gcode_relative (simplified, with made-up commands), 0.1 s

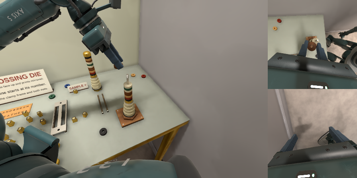R -32 -372 320, -19 -5 -98, -81 58 13, 110. L 396 197 1100, 23 -44 -87, -89 -46 0, 30. Base. Head 21 42. Camera 107 30 1276, 69 27 -67, 36 -93 0

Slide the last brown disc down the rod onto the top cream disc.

T2 G91 G1 X-0.3 Y-7.5 Z-0.1 A-0.4 B-0.2 C-0.9 S20.2
